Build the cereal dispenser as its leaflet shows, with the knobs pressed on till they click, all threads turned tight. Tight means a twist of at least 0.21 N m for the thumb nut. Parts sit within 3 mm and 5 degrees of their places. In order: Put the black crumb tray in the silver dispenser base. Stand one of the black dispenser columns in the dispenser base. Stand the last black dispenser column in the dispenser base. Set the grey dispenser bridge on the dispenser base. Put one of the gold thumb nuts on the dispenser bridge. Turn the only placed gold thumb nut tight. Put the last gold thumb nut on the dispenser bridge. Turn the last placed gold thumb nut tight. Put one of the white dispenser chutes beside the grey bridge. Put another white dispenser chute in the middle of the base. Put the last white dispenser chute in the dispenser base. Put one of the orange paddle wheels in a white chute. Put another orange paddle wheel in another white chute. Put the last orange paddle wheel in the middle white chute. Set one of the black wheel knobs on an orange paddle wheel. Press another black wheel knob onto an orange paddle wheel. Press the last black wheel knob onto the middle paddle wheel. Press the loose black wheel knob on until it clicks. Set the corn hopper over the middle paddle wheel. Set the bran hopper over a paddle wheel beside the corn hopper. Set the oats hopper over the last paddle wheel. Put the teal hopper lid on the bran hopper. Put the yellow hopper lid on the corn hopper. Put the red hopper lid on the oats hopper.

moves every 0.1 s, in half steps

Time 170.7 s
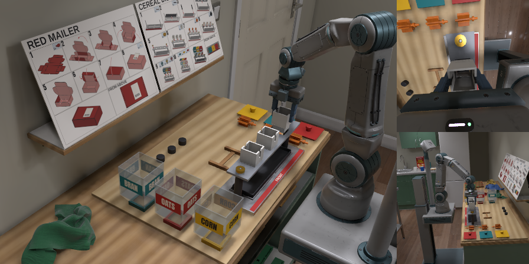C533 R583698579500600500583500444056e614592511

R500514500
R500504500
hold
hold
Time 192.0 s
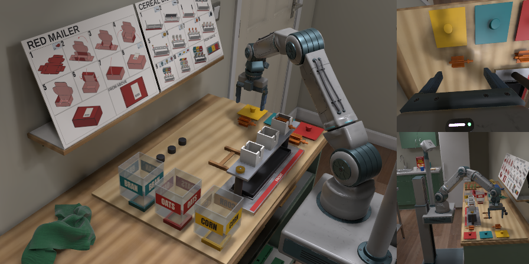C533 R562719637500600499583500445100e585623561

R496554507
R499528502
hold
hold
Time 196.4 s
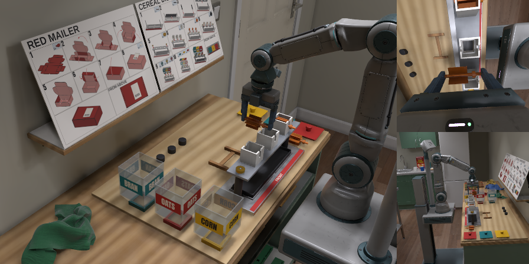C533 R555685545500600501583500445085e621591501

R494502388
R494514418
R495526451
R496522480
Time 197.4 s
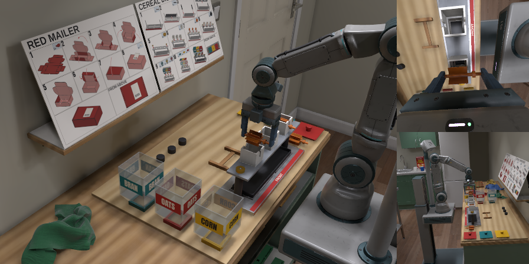C533 R553689530500600500583500445085e626591497

R500536503
R500546503497500500500
R499544502
R500538500
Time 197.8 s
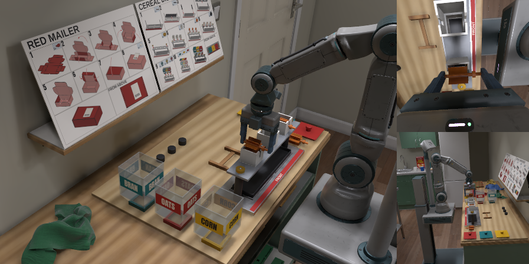C533 R553697530500600499583500445085e621591499

R502532501
hold
R500506500
R500500500
hold
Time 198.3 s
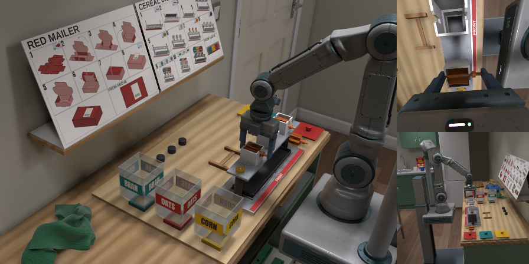C533 R553701530500600499583500445085e619591501

hold
R500508500
R501516498
R500520500
R500516500
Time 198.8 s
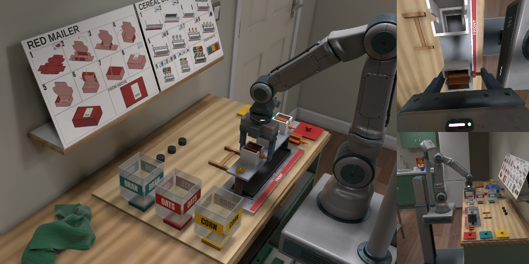C533 R553704530500600499583500445085e617591501

R500510500
hold
hold
R500500500
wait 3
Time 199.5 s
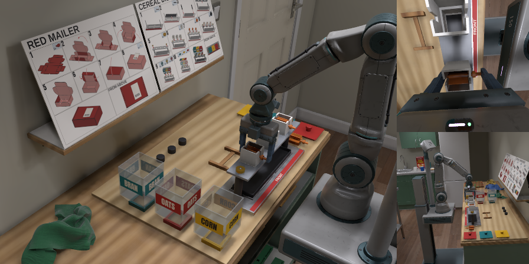C533 R553705530500600499583500445085e617591502

R500500500500500500511
hold
hold
hold
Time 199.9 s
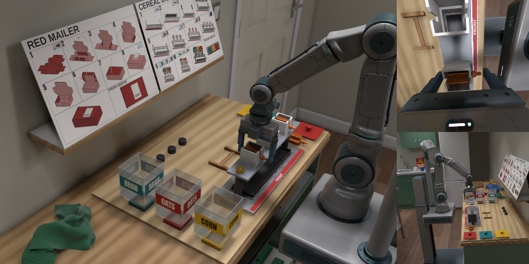C533 R553705530500600499583500445096e617591502

R500492500
R500470500
R500448500
R502436501
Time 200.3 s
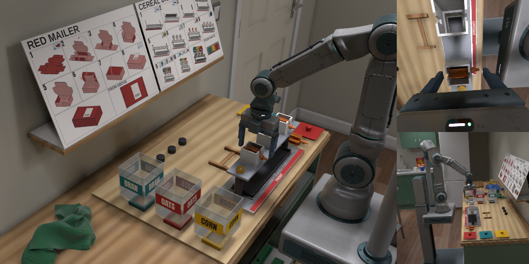C533 R553698530499600499583500445096e620591500

R512438516
R533448547
R553460576500500500504
R564468588
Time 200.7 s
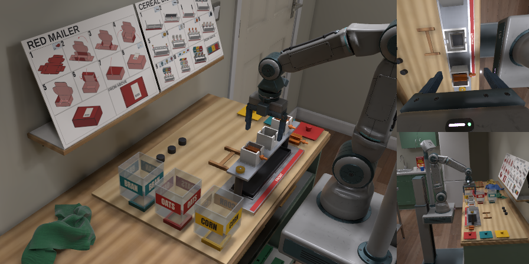C533 R561688540499600499583500445100e627592497

R567472590
R566476592500500500500
R567482593499502502500
R567488593
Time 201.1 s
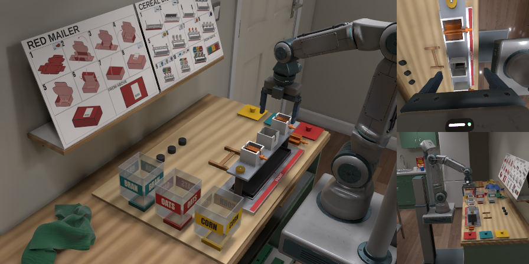C533 R574683559498600498583500444100e629592497

R567494593496500502500
R567498593496500502500
R566500595496500502500
R567500593497502503500
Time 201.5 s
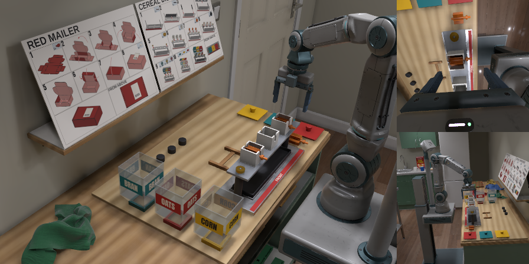C533 R588683577497600495583500444100e623591503

R567500593495502503500
R567500593
R564504593496500502500
R563508586497500503500
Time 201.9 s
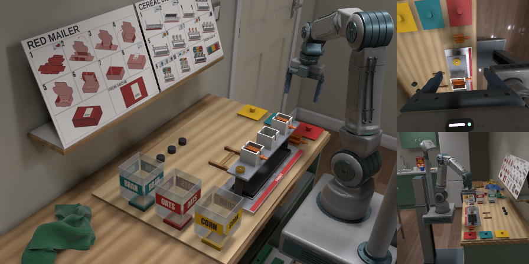C533 R602683596494599491583500444100e613593516

R558518580496500505500
R548534566496500505500
R536554550495500503500
R524574534495500503500
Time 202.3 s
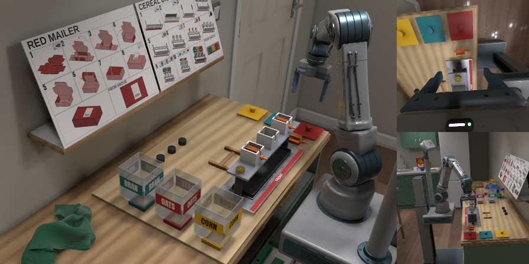C533 R611691608491599487583500444100e607598532

R514590520495500503500
R505604510495502503500
R499608502
R497606497497500503500
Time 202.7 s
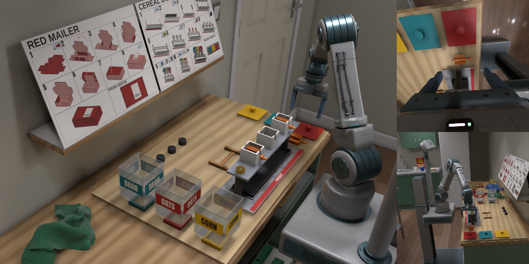C533 R612712610489598484582500443100e603605545

R497594495497500503500
R495578493
R494556492
R497528495
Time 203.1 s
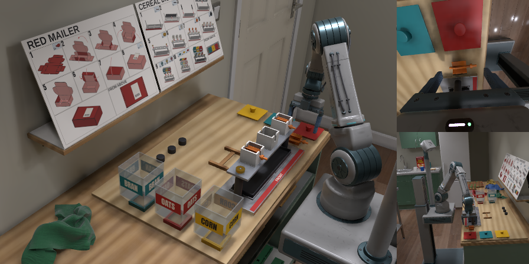C533 R611726608488598483582500443100e601610553

hold
hold
hold
R494518495500498500500
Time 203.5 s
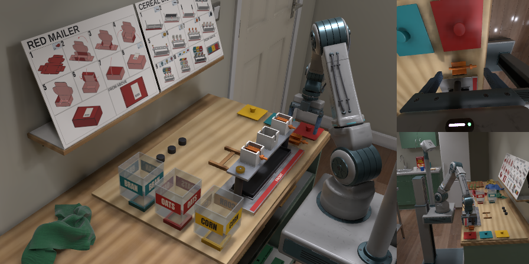C533 R611726608488598483582500443100e601611554

R492538491500496500500
R491550489
R494546492
R494538492
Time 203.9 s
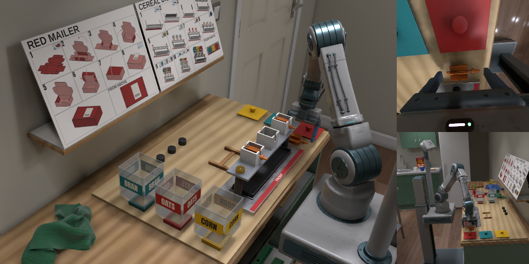C533 R609736606489598483583500445100e600614557

R495530493
R498516496
hold
hold
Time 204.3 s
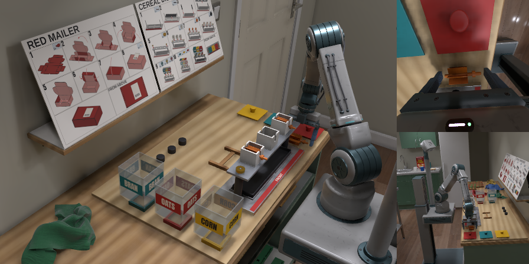C533 R609739605489598483583500445100e599615559

R500500500500500500480
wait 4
R500500500500500500494
hold
hold
R500478500
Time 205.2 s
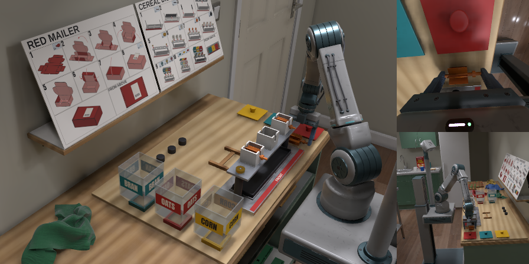C533 R609739605489598483583500445085e599615559

R500452500
R500424500
R500410500
R502398501
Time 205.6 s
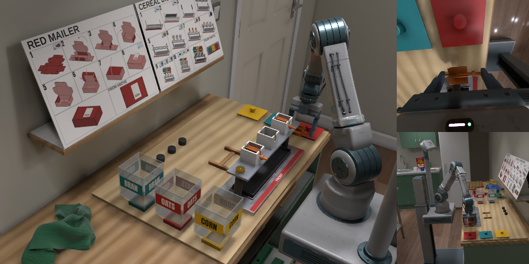C533 R609726606489598483583500445085e601609551

R500392500
R498390496
R497394495
R491404486
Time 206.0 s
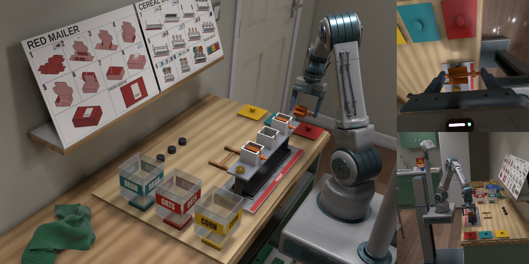C533 R609704605489598483583500445085e604602540

R484416478
R474430466
R467444455
R458460442
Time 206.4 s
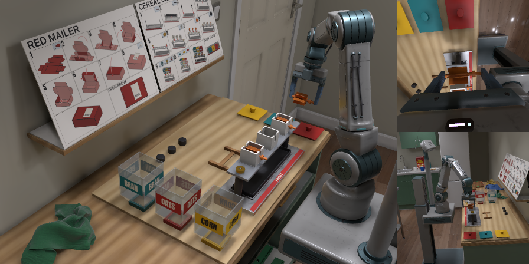C533 R604689599489598483583500445085e608597528

R450472433
R442484423
R436492415
R433498412
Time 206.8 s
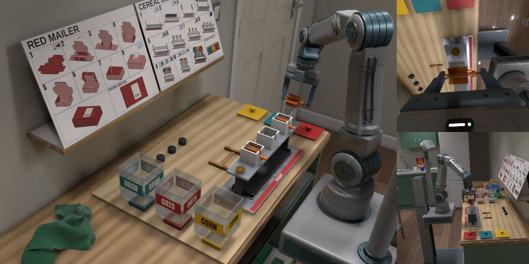C533 R593685584489598483583500445085e614593515

R432500411
R432500411
R433500410
R434500411
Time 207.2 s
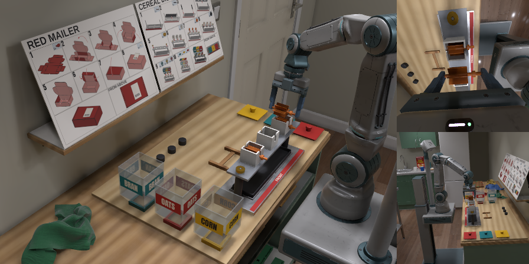C533 R579685566489598483583500445085e621591504

R438502416
R455514439
R475524465
R489522488
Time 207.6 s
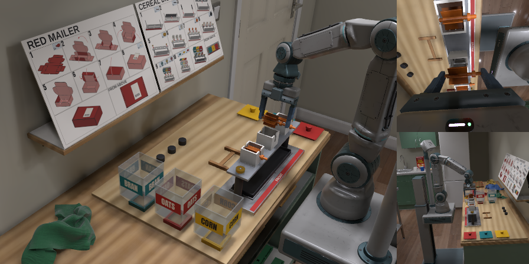C533 R570688554489598483583500445085e624591501

hold
hold
hold
R502518501501500498500
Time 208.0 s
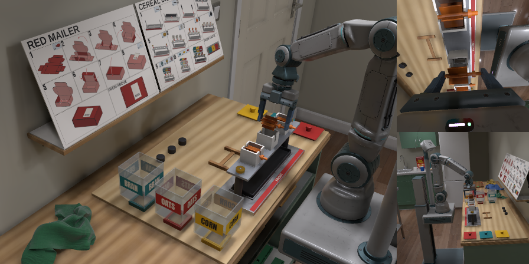C533 R569689553488598483583500445085e624591501

R500536503
R500546503
R500544503
R503538500502502501500
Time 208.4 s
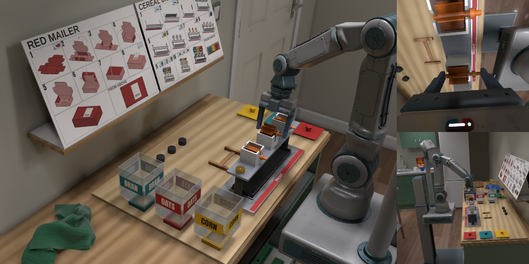C533 R569698554489598483583500445085e620591504

R501530498
R500516500
hold
hold
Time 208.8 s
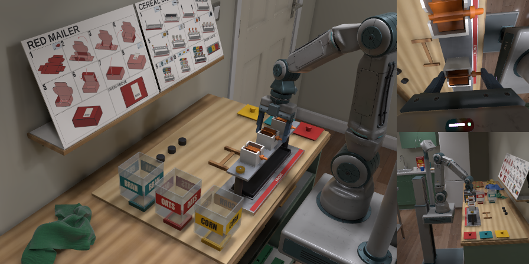C533 R569701554489598484583500444085e618592505

hold
R500508500
R500518500
R500520500
R500516500
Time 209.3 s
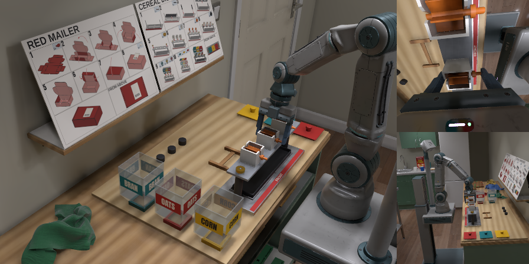C533 R569704554489598484583500444085e616592507

hold
R500504500
hold
hold
R500500500
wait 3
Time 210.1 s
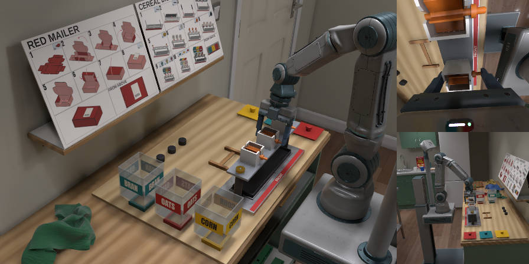C533 R569704554489598484583500444085e616592507

R500500500500500500511
hold
hold
hold
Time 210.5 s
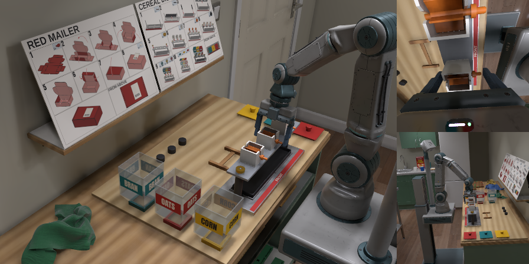C533 R569705554489598484583500444096e616592507

R500492500
R500470500
R500450500
R500436500
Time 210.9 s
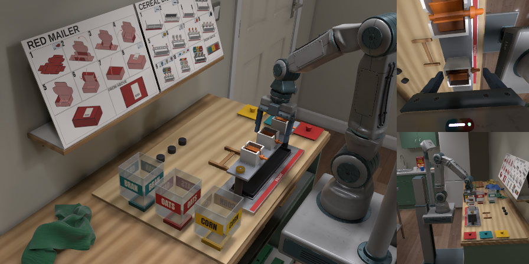C533 R569699554488598484583501444096e619591505

R488438511499502502500
R460444534495504506500
R432456557491508511460
R417464568489512512460
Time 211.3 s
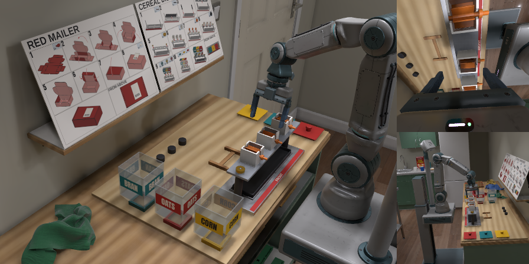C533 R562688559484597481581502442085e617592506

R414470571490512515465
R416474572490512515500
R414482574490512515500
R413490575488512514500
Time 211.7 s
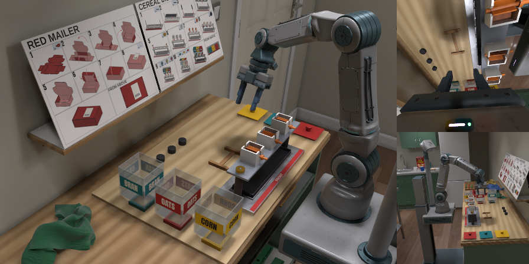C533 R545683574474594476576505435050e603595518

R413500573488512514500
R417510571488512514500
R422524565488512514500
R432540557488512514500
